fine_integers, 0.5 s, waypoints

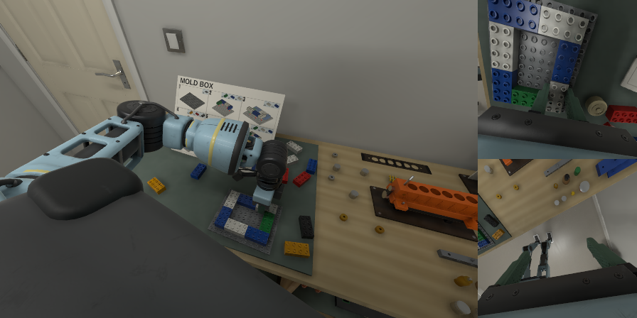R 367 -330 332, 0 0 -100, 0 -100 0, 110. L 438 154 38, 0 2 -100, 98 19 1, 30. Base. Head 33 45. Camera 127 44 565, 59 38 -71, 54 -84 0
36727,-33030,33207,-31394,-7,-72,11000,43820,15428,3798,-19993,-24136,-255,3032,0,0,0,5761,7868

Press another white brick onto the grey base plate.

36798,-33029,33178,-31419,9,-2,11000,43836,15389,1926,-19843,-23917,-531,1,-47,-48,0,5758,7866
